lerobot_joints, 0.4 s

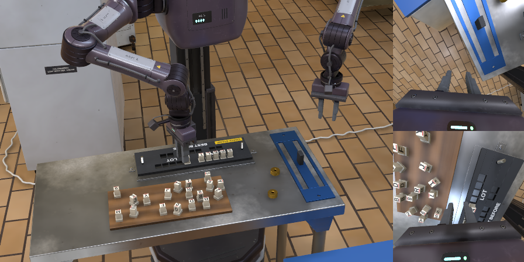R joints 82 52 -109 116 -69 -15 52, 375 -202 82, 0 0 -100, -99 -16 0, 24. L joints 101 63 -123 113 -67 -4 -85, 405 296 120, 0 0 -100, -68 -73 0, 34. Torso joints 878. Base. Camera 1735 -615 1118, -79 27 -55, 35 94 -4
{"right_j1.pos": 82.4, "right_j2.pos": 52.2, "right_j3.pos": -108.5, "right_j4.pos": 115.7, "right_j5.pos": -69.3, "right_j6.pos": -14.7, "right_j7.pos": 52.4, "right_grip.pos": 22, "left_j1.pos": 101.3, "left_j2.pos": 63.3, "left_j3.pos": -122.9, "left_j4.pos": 113.2, "left_j5.pos": -66.8, "left_j6.pos": -4.0, "left_j7.pos": -85.4, "left_grip.pos": 31, "t1.pos": 877.8, "forward.pos": 0.0, "left.pos": 0.0, "turn_left.pos": 0.0}

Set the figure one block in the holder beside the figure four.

{"right_j1.pos": 84.6, "right_j2.pos": 51.4, "right_j3.pos": -110.2, "right_j4.pos": 102.3, "right_j5.pos": -66.3, "right_j6.pos": -8.4, "right_j7.pos": 14.4, "right_grip.pos": 22, "left_j1.pos": 101.4, "left_j2.pos": 63.4, "left_j3.pos": -122.9, "left_j4.pos": 113.3, "left_j5.pos": -66.9, "left_j6.pos": -4.1, "left_j7.pos": -85.3, "left_grip.pos": 31, "t1.pos": 877.8, "forward.pos": 0.0, "left.pos": 0.1, "turn_left.pos": 0.0}
